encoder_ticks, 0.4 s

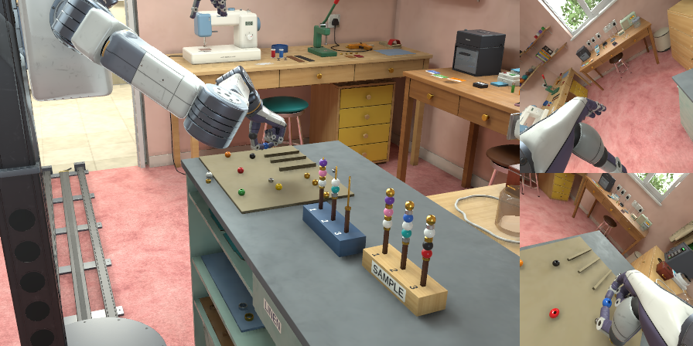R joints 52 47 -76 118 30 -68 59, 503 -126 85, 0 0 -100, 97 26 1, 4, tips 18 33 106, 19 60 108, 6 44 65, -10 42 58, -22 42 52. L joints 79 74 -51 117 69 -96 52, 500 374 385, 0 0 -100, -96 -29 0, 96, tips 15 12 123, 21 -106 124, 4 -106 125, -13 -107 122, -28 -104 102. Torso joints 760. Base. Camera -22 -1452 591, 33 87 -37, 93 -36 0
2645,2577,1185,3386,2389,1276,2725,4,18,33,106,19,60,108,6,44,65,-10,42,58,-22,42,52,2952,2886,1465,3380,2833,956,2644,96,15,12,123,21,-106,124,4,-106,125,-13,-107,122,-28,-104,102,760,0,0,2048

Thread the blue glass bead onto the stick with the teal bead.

2671,2774,1226,3411,2537,1395,2595,0,18,35,105,19,57,106,6,44,65,-10,41,58,-21,41,53,2951,2886,1464,3380,2832,956,2644,96,15,12,123,21,-106,124,4,-106,125,-13,-107,122,-28,-104,102,761,0,0,2048
